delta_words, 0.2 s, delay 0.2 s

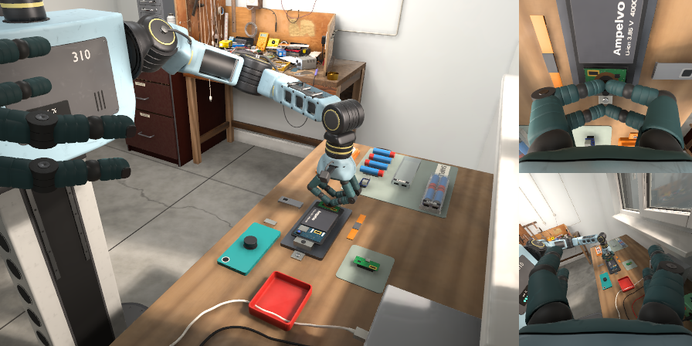R -150 102 290, 66 11 74, 69 28 -66, 112, tips 19 -66 131, 19 66 131, -19 66 131, -19 -66 131. L 178 511 759, 0 100 0, -86 0 50, 0, tips 19 7 109, 19 -8 110, -19 -6 109, -19 6 109. Base. Camera 531, 0 49 87, 100 -1 0

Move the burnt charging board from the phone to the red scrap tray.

R right 0 L left 26 up 27 near 57 tipnear 6 tipright 9 open 1t500497498i500505497m500503498r500497498 B500500500
